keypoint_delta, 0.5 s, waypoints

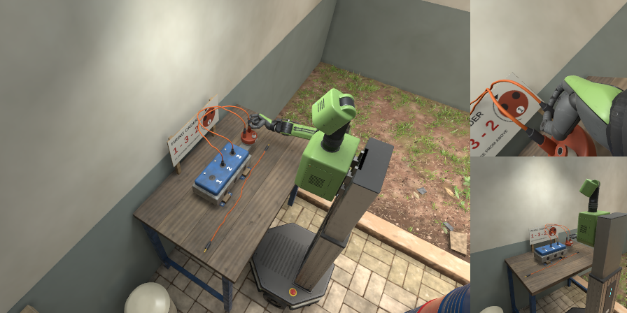R 86 1213 1198, -95 22 -22, -23 -2 97, 3, tips 19 33 106, 19 58 108, 6 45 62, -10 43 56. Base. Camera 1389, 1 78 62, 100 -1 0

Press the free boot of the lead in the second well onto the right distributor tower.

R503506501499500502500500493t502522487i504479483m500499501r500499500 B500500500
